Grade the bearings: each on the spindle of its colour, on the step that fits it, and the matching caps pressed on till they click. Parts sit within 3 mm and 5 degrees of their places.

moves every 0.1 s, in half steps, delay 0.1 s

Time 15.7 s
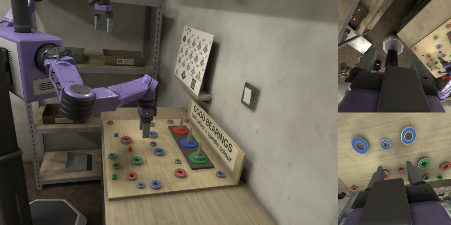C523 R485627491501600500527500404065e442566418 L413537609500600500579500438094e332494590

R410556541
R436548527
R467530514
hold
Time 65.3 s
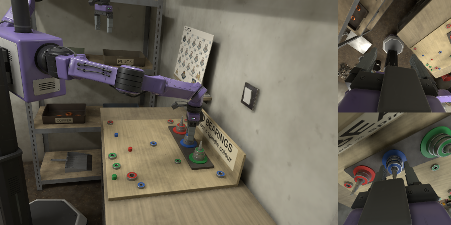C523 R540632503500600500501500400052e474556456 L413537609500600500579500438094e332494590

R491408489
R480392477500496500500
R465390459
R446414437
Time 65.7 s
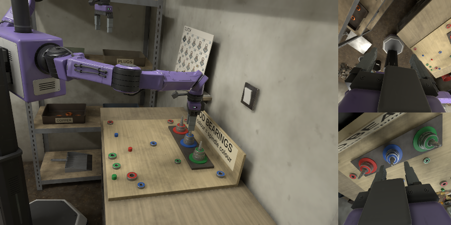C523 R538617501500600500503500400052e472554451 L413537609500600500579500438094e332494590

R431448417499498502500
R420486405499496502500
R417516401e420530405
R418538404
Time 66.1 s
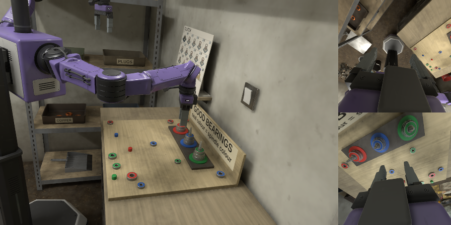C523 R526608487501600500505500400052e463557436 L413537609500600500579500438094e332494590

R420550405499498502500
R420558407499496502500
R422562409
R422566411
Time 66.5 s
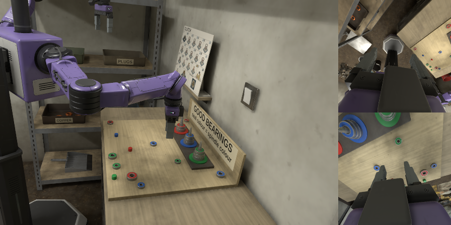C523 R513616471501600500506500400052e447562421 L413537609500600500579500438094e332494590

R425566411500498500500
R425564411e396528464
R425562411500496500500e394530472
R422558411e394524479
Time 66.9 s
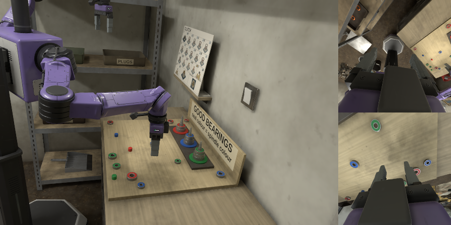C523 R499628455501600500508500400052e429566413 L413537609500600500579500438094e332494590

R421552410499496502500e399498482
R429540419e412470484
R442528432499498502500e439448487
R463514455e467448492
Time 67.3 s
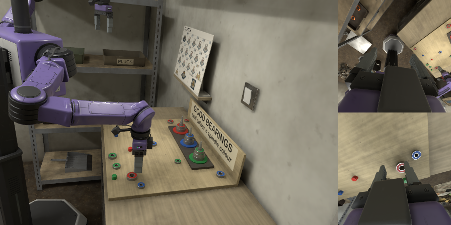C523 R486637440500600500510500400052e411568409 L413537609500600500579500438094e332495590

R482506476e485460494
hold
hold
hold
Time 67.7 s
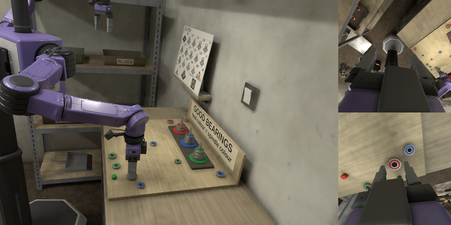C523 R483638436500600500510500401052e407560408 L413537609500600500579500438094e332494590

hold
R499516502e506494499
R499530502e517484500
R499536502e522482500
R500528500e517480500
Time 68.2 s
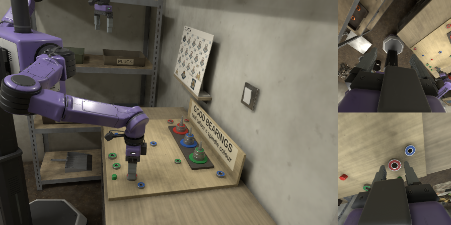C523 R483640436500600500510500400052e408559408 L413537609500600500579500438094e332495590

R500516500
hold
hold
R500498500500500500476
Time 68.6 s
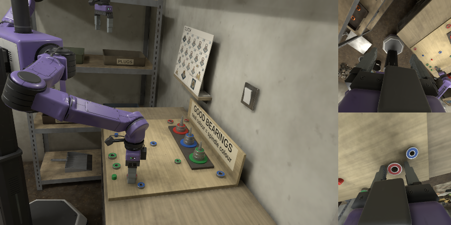C523 R483644436500600500510500401052e410557408 L413537609500600500579500438094e332495590

hold
R500500500
hold
R501498503
R505484511500498500500e510482500
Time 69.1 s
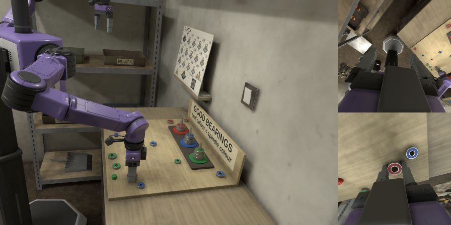C523 R483644436500600500510500401039e411557408 L413537609500600500579500438094e332495590

R512468525500496500500e521464502
R525450553500492500500e544456506
R537444581500490500500e559470509
R548442600500488500500e575486514
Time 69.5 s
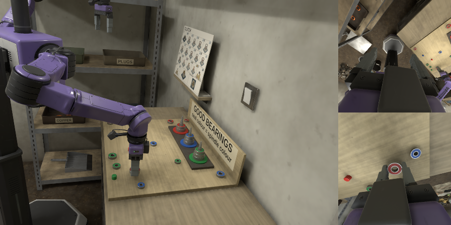C523 R486638441500600500513500401039e414552408 L413537609500600500579500438094e332494590

R554448609500488500500
R556454613500488500500
R555456615500488500500e596510533
R555460615501488498500e596516540 Le499494502
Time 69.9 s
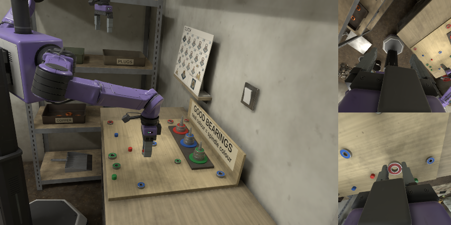C523 R495629460500600499520499402039e428550411 L413537609500600500579500438094e332495590

R557462616501490498500
R557464616501488498500
R559468617500488500500
R558472618500488500500
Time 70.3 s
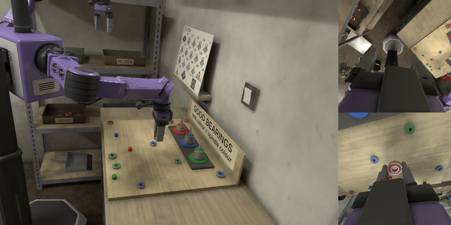C523 R505623480500600500527500404039e446552419 L413537609500600500579500438094e332494590

R558474618501488498500
R558478618501490498500
R558478618501490498500
R558482618501490498500
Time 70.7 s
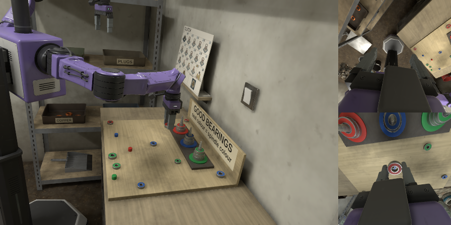C523 R515619501500600500533500406039e462555433 L413537609500600500579500438094e332494590

R559486620501488498500
R559494617501488498500
R556500613501488498500
R548504593501490498500
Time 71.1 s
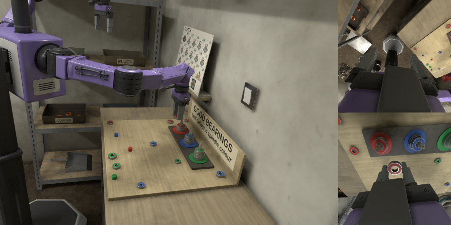C523 R525617522499600500540500408039e473556453 L413537609500600500579500438094e332494590

R535506570499492497500
R520504538
hold
hold
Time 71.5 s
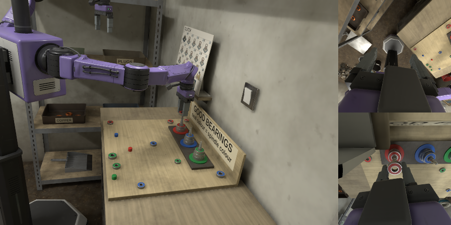C523 R531618534500600499544499410039e478557469 L413537610500600500579500438094e332494590

hold
hold
R500516500
R502534501e499518504
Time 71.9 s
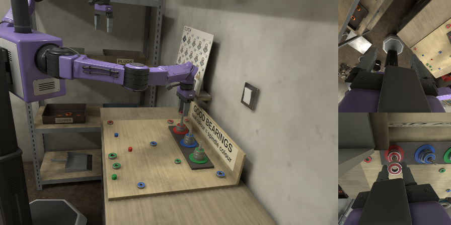C523 R531618533500600500544500410039e478557469 L413537609500600500579500438094e332494590

R500556500
R500566500
R501560498
R501546498500502500500
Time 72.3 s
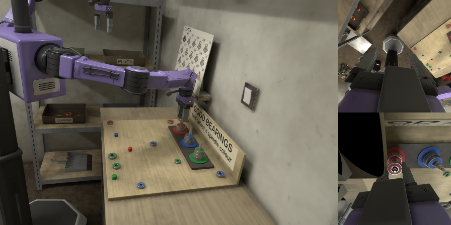C523 R531627534500600499544500410039e478560470 L413537609500600500579500438094e332494590

R500526500500516500500
R498516499500532500500
R500510500501544498500
R500506500501548498500
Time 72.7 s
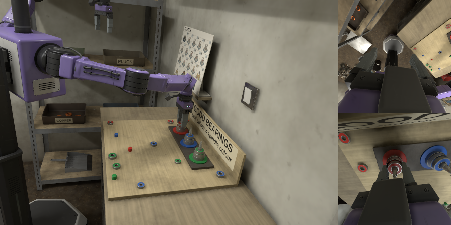C523 R531632534500600500533500406039e478561471 L413537609500600500579500438094e332494590

R500502500500548500500
R500502500500546500500
R500502500500532500500
hold
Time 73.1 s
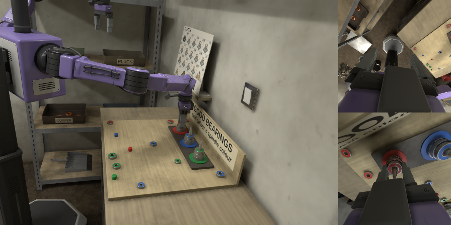C523 R532633534500600500505500400039e478561471 L413537609500600500579500438094e332494590

hold
hold
R500502500500500500513
hold
hold
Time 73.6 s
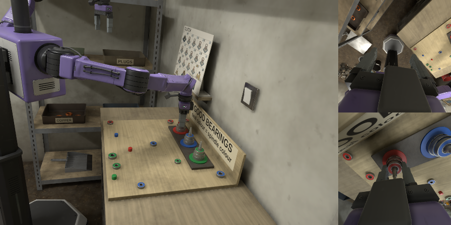C523 R532633534501600500501500400039e478560471 L413537609500600500579500438094e332494590

hold
R500496500
R498480499500496500500
R499460502500494500495e501496496
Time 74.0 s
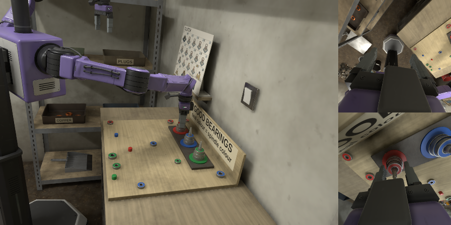C523 R532633533501600500501500400052e478560471 L413537609500600500579500438094e332494590

R497428505502490501500
R493406510500488500500
R487402523500486500500
R480420540500486500500
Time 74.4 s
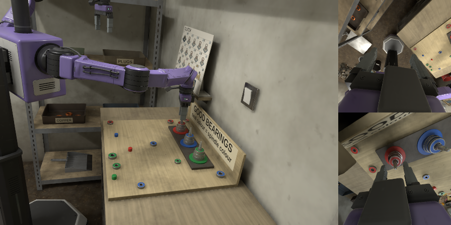C523 R531620534500600500507500400047e478558469 L413537609500600500579500438094e332494590

R471472560499486502500
R467520574499486502500
R463566579499486502500e502528557
R463586576500486500500
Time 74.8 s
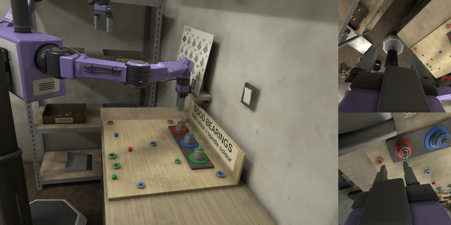C523 R526616545500600500516500401047e479556475 L413537609500600500579500438094e332494590

R466596569500486500500
R469594564501486498500
R475580551501488498500
R480560540501490498500
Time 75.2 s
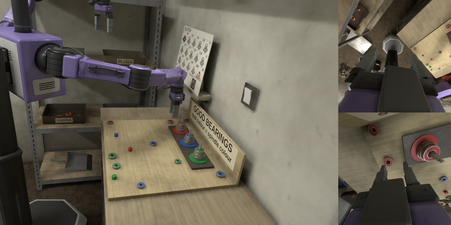C523 R520632557500600500524500403047e478562485 L413537609500600500579500438094e332494590

R490534522
hold
hold
hold
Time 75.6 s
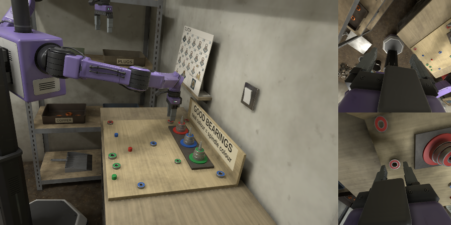C523 R519638561500600500528500404047e478564490 L413537609500600500579500438094e332494590

hold
R500516500
R499530502
R499538502e496522509
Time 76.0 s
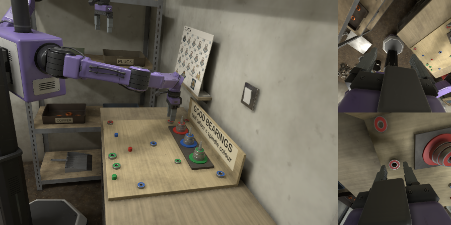C523 R519639561500600500528500404047e477564490 L413537609500600500579500438094e332494590

R500528500
hold
hold
R500500500
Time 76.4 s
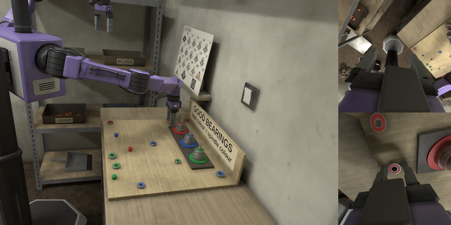C523 R519644561500600500528500404047e477567491 L413537609500600500579500438094e332494590

R500500500500500500476
hold
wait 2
R500496500
R501480496500498500500
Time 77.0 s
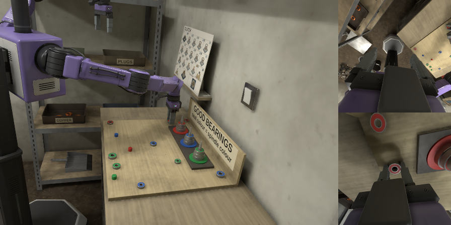C523 R519644561500600500528500404034e477568491 L413537609500600500579500438094e332494590

R504456491500496500500
R511422476500492500500
R518398459500488500500
R527388439500486500500e509462441
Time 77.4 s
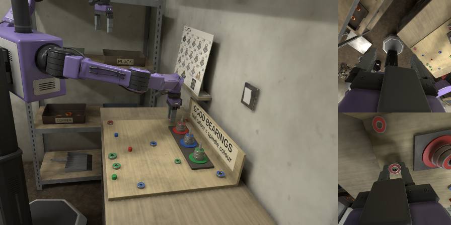C523 R519638559500600500530500404034e478565489 L413537609500600500579500438094e332494590

R534394421499486502500e503470432
R542416405499486502500
R548440397499486502500
R543476408499486502500
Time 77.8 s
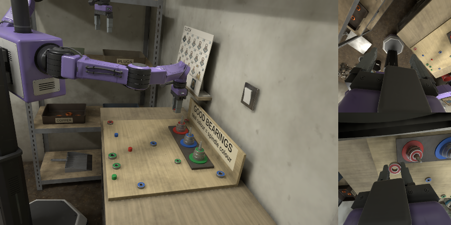C523 R525619547501600500537500407034e479559477 L413537609500600500579500438094e332494590

R533500430500490500500
R517512461
hold
R501502498
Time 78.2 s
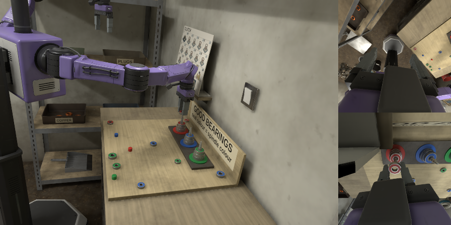C523 R531617534500600500543500410034e478557469 L413537609500600500579500438094e332494590

hold
hold
R500512500
R502526501
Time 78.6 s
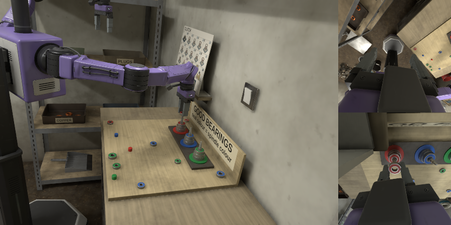C523 R531618533500600500543500410034e478557469 L413537609500600500579500438094e332494590

R502542501
R501548503
R500546500
R498536499500502500500
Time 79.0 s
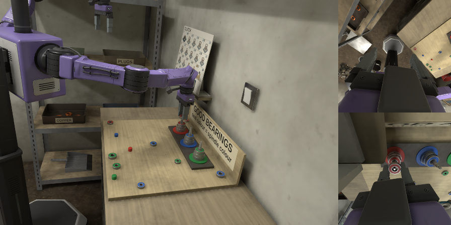C523 R532624534500600500543500410034e478559470 L413537609500600500579500438094e332494590

R498524499500516500500
R498514499500532500500
R500512500500544500500e501506503
R500508500500546500500e498506499
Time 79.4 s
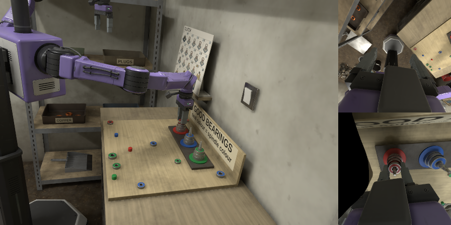C523 R531629534500600500536500407034e478560470 L413537609500600500579500438094e332494590

R500504500500548500500e500506500
R500502500500546500500
R500502500500534500500
hold
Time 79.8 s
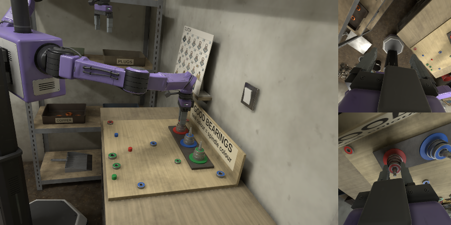C523 R532629534500600500509500400034e478561470 L413537609500600500579500438094e332495590

hold
hold
R501502498499500502514
hold
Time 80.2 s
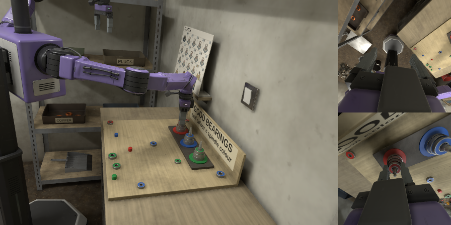C523 R532629534500600500501500400034e478560470 L413537609500600500579500438094e332495590

hold
hold
R497494501
R498478499
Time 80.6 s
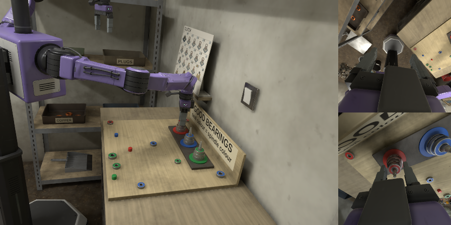C523 R532630533500600500501500400048e478561471 L413537609500600500579500438094e332495590

R495454497
R485424487501502503500
R467402473499502504500
R444408450501502506500
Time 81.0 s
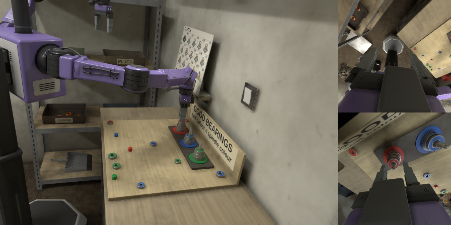C523 R530621532499600500501500400048e478558469 L413537609500600500579500438094e332495590

R423430429499502504500
R407468413500502507500
R400496408500504507500
R400522408499504509500
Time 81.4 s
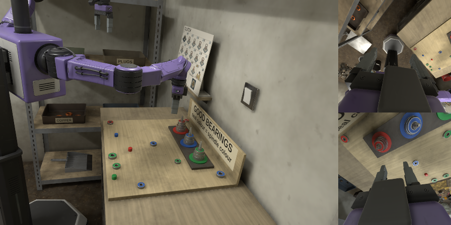C523 R517610520497600500500500400048e473554453 L413537609500600500579500438094e332495590

R399536410e437504397
R401544411499502509500e431500405
R401548411500502507500e425494411
R403552411500504507500e421496417
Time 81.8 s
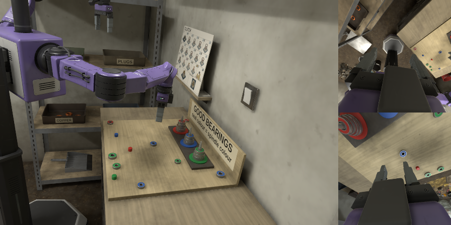C523 R500616505493600500498500400048e463555435 L413537609500600500579500438094e332494590

R405556412498504506500e413494425
R405556412498504506500
R404556413500502507500
R404552413500502507500
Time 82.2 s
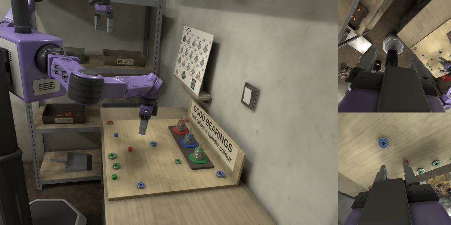C523 R484626490490600500495500400048e448554421 L413537609500600500579500438094e332495590

R404550413500502507500
R404546413500502507500
R407540416500502507500
R422528430
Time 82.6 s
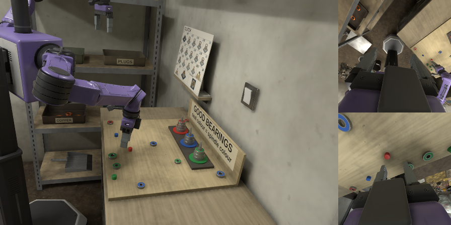C523 R467634474487599501494500400048e429553412 L413537609500600500579500438094e332495590

R440518445499502504500
R465508469499502502500
hold
hold
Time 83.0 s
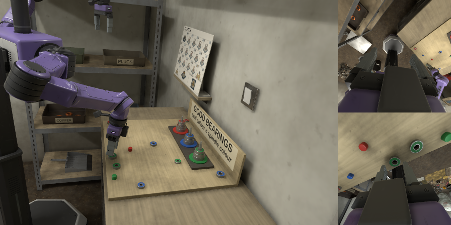C523 R457637466485599501493500400048e414550408 L413537609500600500579500438094e332495590

hold
hold
R500516500
R500530500
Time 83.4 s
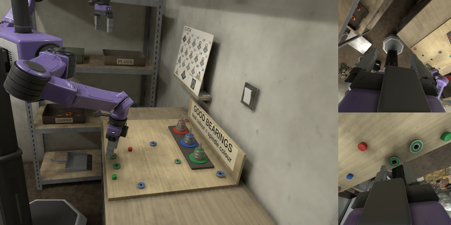C523 R457637466485599501493500400048e413550408 L413537609500600500579500438094e332495590

R500536500
R501528498
R500516500
hold
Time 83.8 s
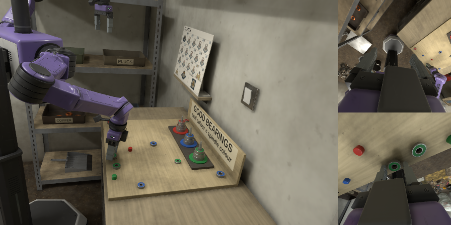C523 R457643465484599501493500400048e416551408 L413537609500600500579500438094e332495590

hold
R500500500500500500476
hold
hold
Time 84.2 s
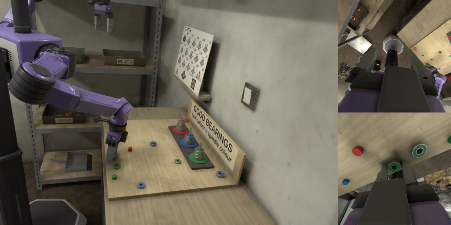C523 R457643465485599501493500400033e416551409 L413537609500600500579500438094e332495590

hold
R502498501
R511484502500506500500
R522468503500512500500
R550450505500520500500
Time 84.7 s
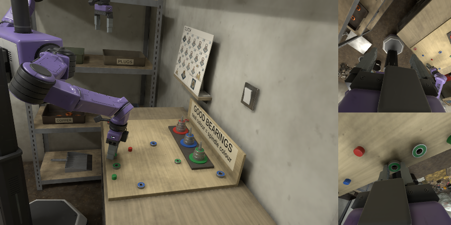C523 R458642466485599501491500400033e416551409 L413537609500600500579500438094e332495590

R577442508500526500500
R600440512500530500500
R612444513500532500500
R618448512500532500500
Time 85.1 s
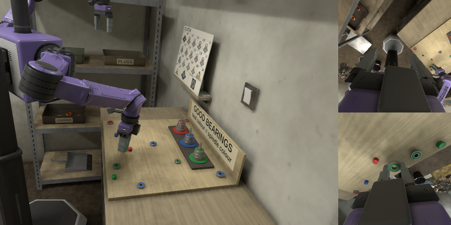C523 R471632467485599503476500403033e422549410 L413537609500600500579500438094e332495590

R618452512501532498500
R618456512501532498500
R619460513501532498500
R622464512500532500500
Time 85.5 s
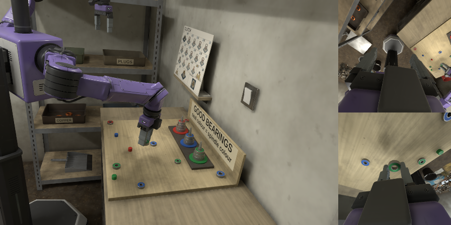C523 R492624469485599507457500410033e435549414 L413537609500600500579500438094e332495590

R624468513498532499500
R625472512498532499500
R625476512499532497500
R625480512499532497500
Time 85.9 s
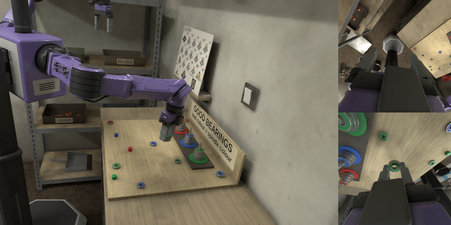C523 R514618471486599509441499420033e449550422 L413537609500600500579500438094e332495590

R625484512499530497500
R625492512499530497500
R621498510498530499500
R599504507498528499500
